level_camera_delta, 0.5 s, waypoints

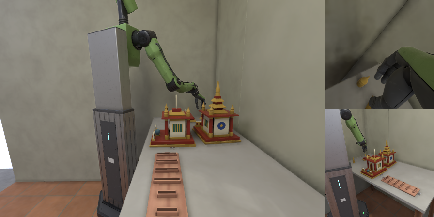R 336 258 1326, 4 100 -4, 89 -2 46, 35, tips 15 22 124, 24 71 125, 6 72 126, -10 41 65. Base. Camera 354, -1 19 98, 100 3 0

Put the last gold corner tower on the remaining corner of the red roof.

R526519530504505504501t500500500i500500500m500500500r500500499 B500500500
